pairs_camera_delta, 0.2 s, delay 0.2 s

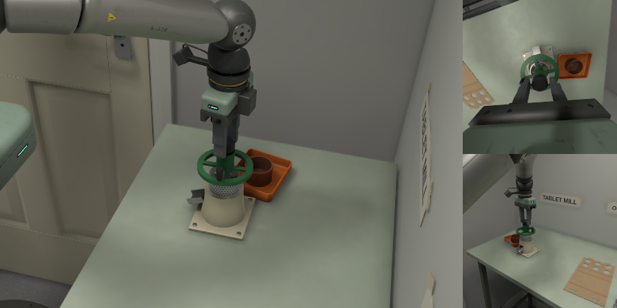R -9 -20 1054, -4 79 61, 41 -55 73, 40. Camera 806, 4 -79 -62

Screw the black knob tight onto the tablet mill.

position x=+0 y=+0 z=+0 rotation rx=+0.0 ry=+0.8 rz=+0.6 grip=-40
